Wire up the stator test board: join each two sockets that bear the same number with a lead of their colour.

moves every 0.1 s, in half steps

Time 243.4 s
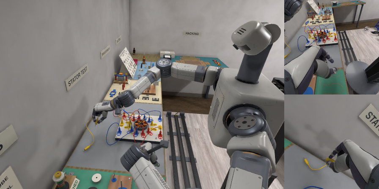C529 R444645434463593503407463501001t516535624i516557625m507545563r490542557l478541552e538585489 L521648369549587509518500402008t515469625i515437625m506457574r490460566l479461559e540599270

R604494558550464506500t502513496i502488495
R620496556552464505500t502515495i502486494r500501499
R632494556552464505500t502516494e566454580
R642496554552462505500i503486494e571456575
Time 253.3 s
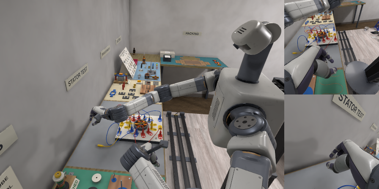C529 R436647431449585509447460575008t514530625i516563625m506543574r490540566l478539560e536616463 L522648369549587509518500402008t515469625i515437625m506457574r490460566l479461559e540599270

R510566471456546513500e488492443
R532580479456548513500e500508463
R556592486456548513500e513534483
R569596487458544513500e525554495
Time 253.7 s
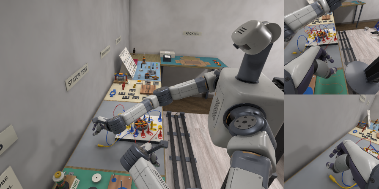C529 R439659426444583502474480594008t514530625i516563625m506543574r490540566l478539560e536617455 L522648369549587509518500402008t515469625i515437625m506457574r490460566l479461559e540599270

R563592491465536509500
R546578494477524507500
R523548495488512502500
hold
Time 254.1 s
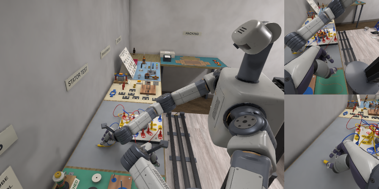C529 R450677424438579498496500600008t514530625i516563625m506543574r490540566l478539560e541627454 L522648369549587509518500402008t515469625i515437625m506457574r490460566l479461559e540599270

hold
hold
hold
R488516501500502500500
R478532501500504500500
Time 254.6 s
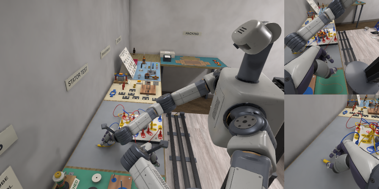C529 R449677424438579498497500600008t514530625i516563625m506543574r490540566l478539560e541627453 L522648369549587509518500402008t515469625i515437625m506457574r490460566l479461559e540599270

R477540499
R487532499t501506500i500497501
R496520499
R500510500t500506500i500495500
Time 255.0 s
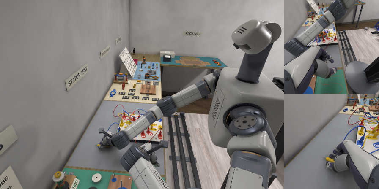C529 R446683424438579499498500600003t516534625i516561626m506543574r490540566l478539560e541627446 L522648369549587509518500402008t515469625i515437625m506457574r490460566l479461559e540599270

Rt499506500i500493500
Rt499502499i500497499
R498508502t500510497i502489497m500500499r500500499l501501499
Rt500518494i503482494m500500497r500500497l501500497
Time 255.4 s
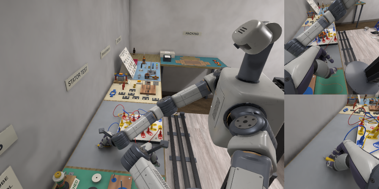C529 R446684424438579499498500600001t516535625i516559626m506543574r490540566l479539560e541627446 L522648369549587509518500402008t515469625i515437625m506457574r490460566l479461559e540599270

Rt501522492i504479492
Rm500500497r500500497l501500497
R500496502m500500497r500500497l501500497
R503478504504498497500i499480492m500500497r500500497
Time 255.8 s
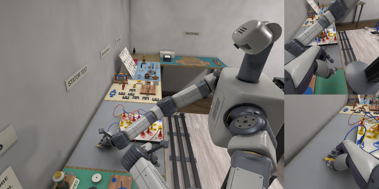C529 R446684424438579499498500600000t516537625i521557626m506543571r490540563l479539556e541627446 L522648369549587509518500402008t515469625i515437625m506457574r490460566l479461559e540599270

R505450505509492494500e489484537
R507424505518480488500t503514496i498486495m500500497r500500497l500500498e482472549
R494404501528470480500t504513496i502487495m500500497l500500498e475452538
R470386492535464474500t504515496i503485495m500500497r500501497e467432509
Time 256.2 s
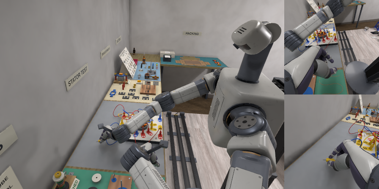C529 R447671425444583501486490599000t512537625i516557626m506543567r491540559l479539553e538622454 L522648369549587509518500402008t515469625i515437625m506457574r490460566l479461559e540599270

R461378488539460471500t504514496i502487495m500500497l500501498e465420497
R474386491541458471500t503511497i501490497m500501498l500501499e471424510
R503410505541458471500r499501499
R533440520541458471500i502489497m500501499l500501500
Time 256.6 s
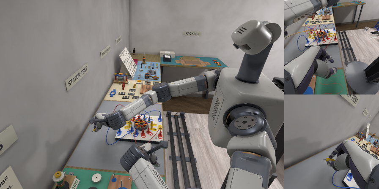C529 R443649424460591512457470585000t513537625i516558626m506544564r490541557l479540552e532608456 L522648369549587509518500402008t515469625i515437625m506457574r490460566l479461559e540599270

R555470527539458471500t503512496i502488496r499502499
R568486533541456471500
R576494533541456471500t503514496i502486495l500501499e514476587
R587494535541458471500t503516495i502485495r500501499e515468583
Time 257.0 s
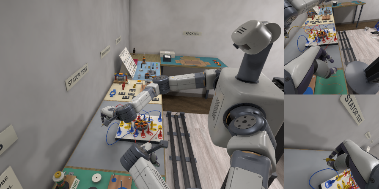C529 R456645430472592527429461558000t513536625i516557626m506545563r490542557l478541552e534603472 L522648369549587509518500402008t515469625i515437625m506457574r490460566l479461559e540599270

R596494537539458469500t503518494i503484494e519464580
R605496541540458469500t503519493i503482493
R616498545540458469500t504521492i504480492
R626498547541458471500e535464578
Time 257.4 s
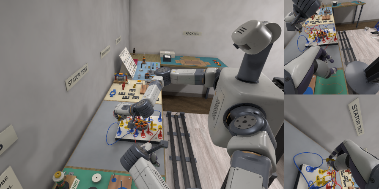C529 R476644438480587545409466525000t512537625i517557626m506545563r490543556l478542551e539597488 L522648369549587509518500402008t515469625i515437625m506457574r490460566l479461559e540599270

R637496551541458471500t504520493e539458578
R646496553540458469500t504514495i498487494e542456571
R655508557540460469500e545466568
R653524558539460469500e548480561
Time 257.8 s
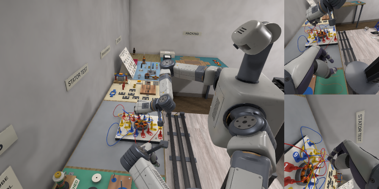C529 R504643449480576562402483490000t510547621i519548624m506545563r490543556l478542551e547589502 L522648369549587509518500402008t515469625i515437625m506457574r490460566l479461559e540599270

R602526540526474480500i500489495e530494537
R545514517
R504504501502500498500
Rm500501499
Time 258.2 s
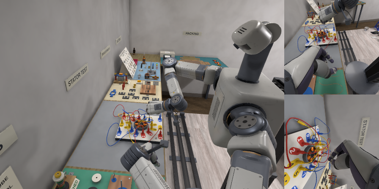C529 R517646455478570568403493477000t508547621i517548623m506545563r490543556l478542551e551588507 L522648369549587509518500402008t515469625i515437625m506457574r490460566l479461559e540599270

Rt507500500i501499500m500501497r500501498l500501498
Rt507496501i501503501m500500499r500501500l501500500
R506504501t506496501i501503501m500499502r500500501l500500501
R519516502t505494501i500506501m500499505r500500503l501499503
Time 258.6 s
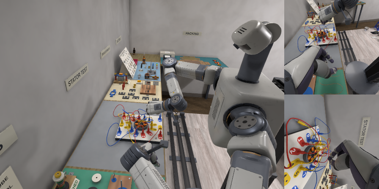C529 R518646455479570568403493477000t509544622i518550624m506545562r490543556l478542550e551588507 L522648369549587509518500402008t515469625i515437625m506457574r490460566l479461559e540599270

R533530503500496500500t504488502i498512502m500498508r500498507l501498506
R542538503502490500500t503486502i498514502m500500506r500498505l500499505
R540538506504480499500t501490501m500500506l500499503 L500500500
R532534506504472499500m500500505r500500502l500500502
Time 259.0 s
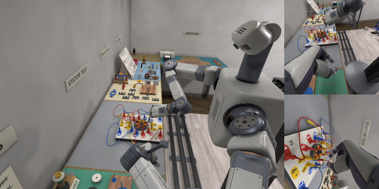C529 R524652455475569567405494471008t513530624i517563626m507544570r490541562l478540556e553592508 L522648369549587509518500402008t515469625i515437625m506457574r490460566l479461559e540599270

R526534505504464499500t501499500r500500502
R519534502504462499500l500500502e536498533
R513534501504462499500i499499499r500500502e547508539
R509534502504462497500t501501500l500500501e558512541
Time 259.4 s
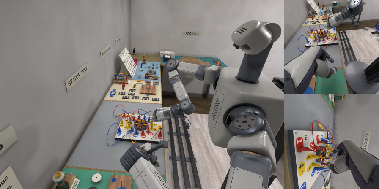C529 R528658456461568562413495451010t514529624i516565627m507543574r490541564l478540558e559593515 L522648369549587509518500402008t515469625i515437625m506457574r490460566l479461559e540599270

R507536503504462497500e565512546
R505536503504462499500r500499501l501499501e566510543
R503536505504462499500e570508540
R499534506504462499500r500499501e571504538
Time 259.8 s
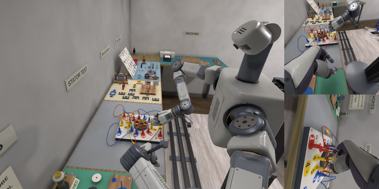C529 R528666456445566551431498428008t515530624i516564626m507543574r490541565l479539559e572595523 L522648369549587509518500402008t515469625i515437625m506457574r490460566l479461559e540599270

R496536509504466499500e566504533
R490538512502478500500e549514518
R482538514e533522511
R480532512e519522504
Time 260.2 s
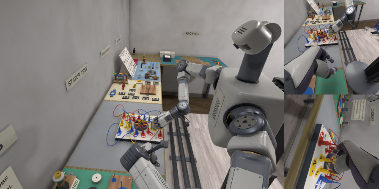C529 R527672457438565543443500418008t515530624i516564626m507543574r490540566l479539559e582597527 L522648369549587509518500402008t515469625i515437625m506457574r490460566l479461559e540599270

R484522510e510516500
Re507506503
R498504502
hold
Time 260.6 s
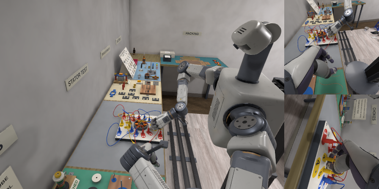C529 R524676459438566543443500418008t515530624i516564626m507543574r490540566l479539559e583600527 L522648369549587509518500402008t515469625i515437625m506457574r490460566l479461559e540599270

hold
R498500498
R498502498t500504500i500496500e506508501
hold
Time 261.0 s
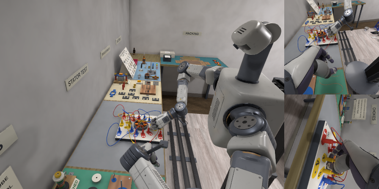C529 R524676459438566543443500418006t515532624i516562626m507543574r490540566l479539559e584600527 L521648369549587509518500402008t515469625i515437625m506457574r490460566l479461559e540599270

Ri500495500
Rt500503500i500495500
Rt500503500i500499500
Rt500501501
Rt502513496i503484494m500500499r500500499l500500499
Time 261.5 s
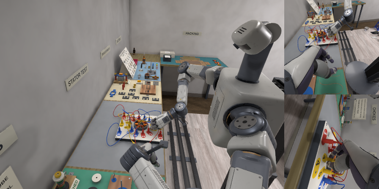C529 R524676459438566543443500418002t515534625i515560626m507544574r490540566l479539559e584600528 L522648369549587509518500402008t515469625i515437625m506457574r490460566l479461559e540599270

Rt503527488i506470486m500500497r500500497l500500498
R498500500t505537480i508461477l501500497
R500494498m500500497r500500497
R500488498t504533483i507464480m500500497r500500497l501501497e511504504
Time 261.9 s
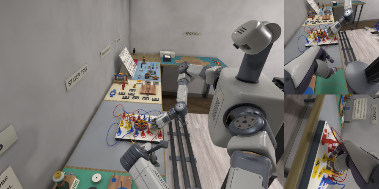C529 R524676459438566543443500418000t515537624i516557625m507544571r490540563l479539557e584600528 L522648369549587509518500402008t515469625i515437625m506457574r490460566l479461559e540599270

R498484498t503526488i506471486m500500497e518506506
R500484500500500502500t502524490i505473488m500500497r500500497l500500498e517504505
R500484500t502528487i505470485m500500497r500500497l500500498e509498502
R502486500t503530485i507469483m500500497l500500498
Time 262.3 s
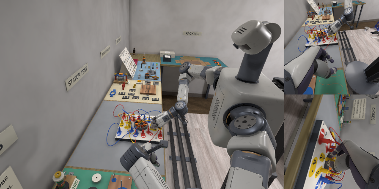C529 R524673459438565543443500418000t515536624i516557626m507544567r490540559l479540554e587601528 L522648369549587509518500402008t515469625i515437625m506457574r490460566l479461559e540599270

R500490500t504532484i507467481m500500497r500501498l500501498
R500494502t504528487i506469484m500500497r500501498l500501498
R500496502500500498500t503521492i504477490m500500497
Rt502517494i503481493m500501498r499501498l500501499
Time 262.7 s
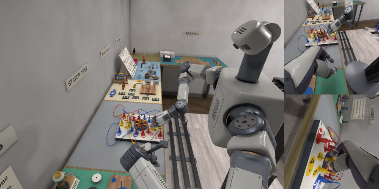C529 R524672459438565543443500418000t515536624i516557626m507544564r490541557l479541552e588600529 L521648369549587509518500402008t515469625i515437625m506457574r490460566l479461559e540599270

Ri503481492
Rt503517494r499502499
hold
R500488500t503516495i503484494
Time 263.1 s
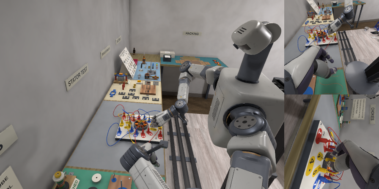C529 R524671459438566543443500418001t514535624i516557626m507545562r490542556l478541551e588600529 L522648369549587509518500402008t515469625i515437625m506457574r490460566l479461559e540599270

R496466499t503514495i502486495
R482436504t502513496i501488496
R464410512t502512496i501489496
R448394525t502511497e517426515
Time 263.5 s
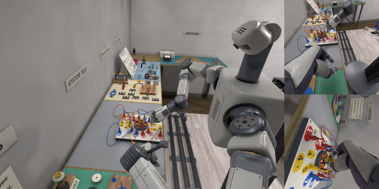C529 R521661460438566543443500418001t515535624i516557626m507545563r490543556l478542551e589594530 L522648369549587509518500402008t515469625i515437625m506457574r490460566l479461559e540599270

R443392541t502510497i502489496e530422514
R435400561e541426512 Le500500500
R423408580i501490497e542432507
R421416590i501489496e540446504
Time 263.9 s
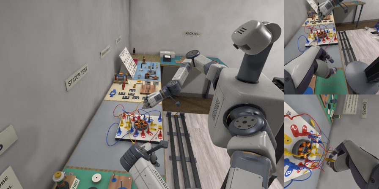C529 R508641470438566543443500418001t515535624i516557626m507545563r490543556l478542551e596579533 L522648369549587509518500402008t515469625i515437625m506457574r490460566l479461559e540599270

R432420594t503513496i502487496e544454505
R457424595t503515495i503485494e554474505
R482428598500500502500t503517494i503484494e569494506
R509430598t502514495i502486495e587510506
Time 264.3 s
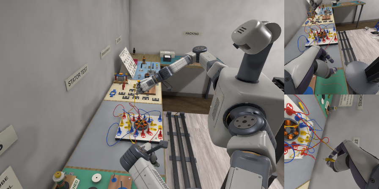C529 R498626489438566543443500418001t515535624i517557626m507545563r490543556l478542551e607573534 L521648369549586509518500402008t515469625i515437625m506457574r490460566l479461559e540599270

R527432597t503516494i502484494e593520503
R541436589t502510497i501490497
R551442577t502509497i501491497
R552452561
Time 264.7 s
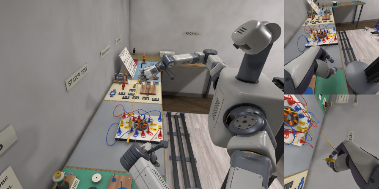C529 R504615505438565543443499418001t515535624i516558626m507545563r490543556l478542551e624579534 L522648369549587509518500402008t515469625i515437625m506457574r490460566l479461559e540599270

R544462546
R531476528t503511497i502488496
R513488514t502509498i501490497
hold
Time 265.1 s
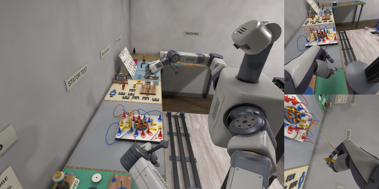C529 R512608513437565543443500418001t515535624i516558626m507545563r490543556l478542551e633584532 L522648369549587509518500402008t515469625i515437625m506457574r490460566l479461559e540599270

Rt502509497
hold
R500498500
R493480497
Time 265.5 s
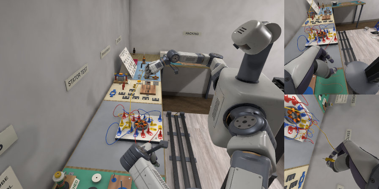C529 R512607513438565543443500418001t516535624i516558626m507545563r490543556l478542551e632583532 L522648369549587509518500402008t515469625i515437625m506457574r490460566l479461559e540599270

R486458493502498502500
R477434488503498504500
R472420485503496505500
R468408484503496505500
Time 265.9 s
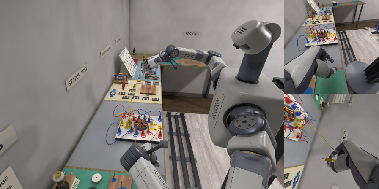C529 R509599512436564543444500417001t516535624i516558626m507545563r490543556l478542551e627579533 L522648369549587509518500402008t515469625i515437625m506457574r490460566l479461559e540599270

R468404482503496505500
R467402480504496507500e457450499
R467402478504496507500e458446497
R472406473504496507500e458446493
